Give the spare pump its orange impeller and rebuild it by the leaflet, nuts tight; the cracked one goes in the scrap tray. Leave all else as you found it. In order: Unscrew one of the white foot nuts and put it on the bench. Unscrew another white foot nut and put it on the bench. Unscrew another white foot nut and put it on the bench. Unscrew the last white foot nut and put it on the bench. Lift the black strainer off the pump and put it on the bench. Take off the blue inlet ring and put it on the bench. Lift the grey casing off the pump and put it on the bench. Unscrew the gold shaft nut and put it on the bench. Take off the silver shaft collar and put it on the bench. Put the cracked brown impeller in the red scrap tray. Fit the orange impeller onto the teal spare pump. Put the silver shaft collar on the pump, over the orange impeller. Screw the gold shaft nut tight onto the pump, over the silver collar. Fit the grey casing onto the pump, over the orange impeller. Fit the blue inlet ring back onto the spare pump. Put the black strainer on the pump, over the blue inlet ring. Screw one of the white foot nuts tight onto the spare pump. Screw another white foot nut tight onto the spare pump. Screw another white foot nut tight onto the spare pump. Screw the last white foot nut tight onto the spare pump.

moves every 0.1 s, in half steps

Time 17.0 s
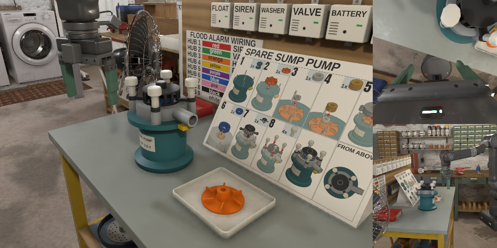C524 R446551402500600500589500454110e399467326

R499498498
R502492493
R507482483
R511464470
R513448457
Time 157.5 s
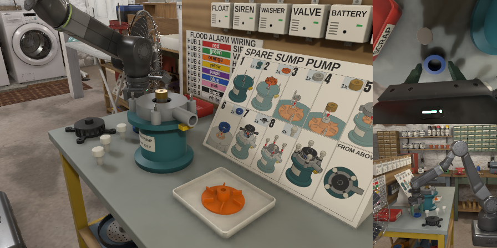C524 R462591459500600500496500400067e404477412

R506434487500504500477
R513418477500510500500
R518398467500514500500
R520388458500518500500
R524386454500520500500
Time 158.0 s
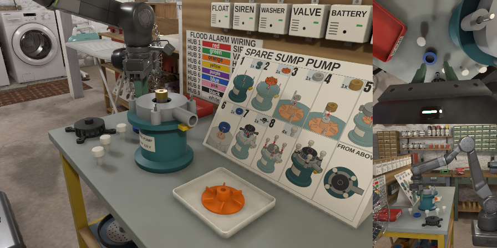C524 R466567453500600500485500401044e399471401

R533396440500526500500
R542412425500534500500
R551436407500540500500
R558456397500544500500
R560476391497548501500
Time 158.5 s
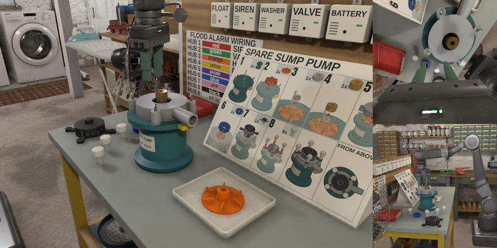C524 R478546431500600501454501411044e397468390

R560490391497550501500
R558502397498546499500
R553508408499540497500
R536518433498528499500
R520524463500516500500
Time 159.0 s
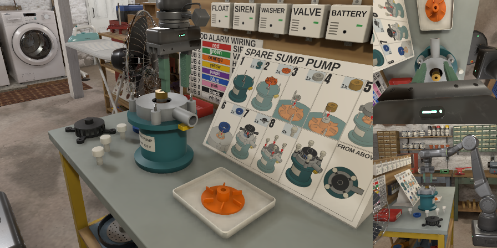C524 R493547406500600500424500435044e404469385

R507518486500508500500
hold
hold
hold
hold
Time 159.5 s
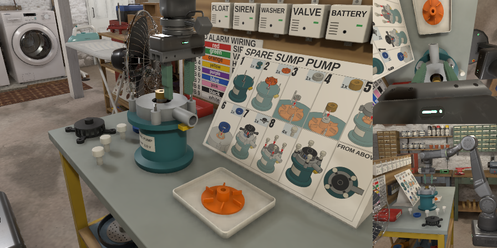C524 R494549404500600500422500438044e406470385

hold
R497498501
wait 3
R498514499
R499530497
R499538497
R499538497
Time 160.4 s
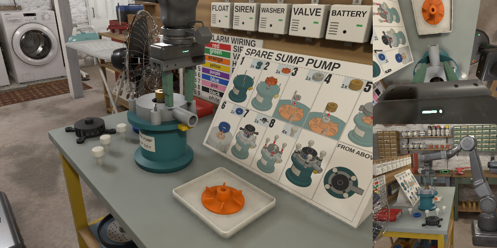C524 R494555404500600500422500438044e407470385

R498538499
R497536501
R496526503
R496516503
R495506502
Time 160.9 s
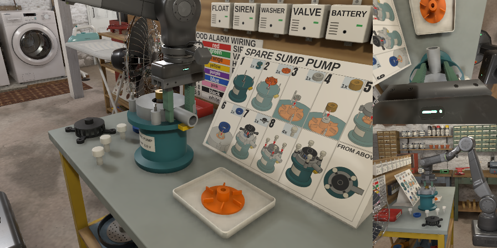C524 R494563404500600500422500438044e409471386

hold
hold
R498498499500500500460
R498498499500500500460
R498500499500500500460
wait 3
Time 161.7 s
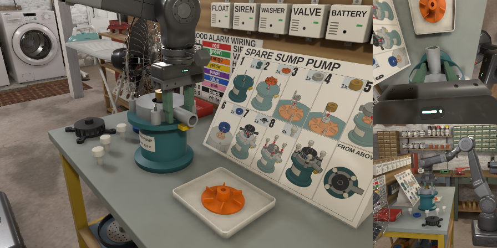C524 R494564405500600500422500438040e409471386

R498498499501500498460
hold
hold
hold
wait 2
R497478501
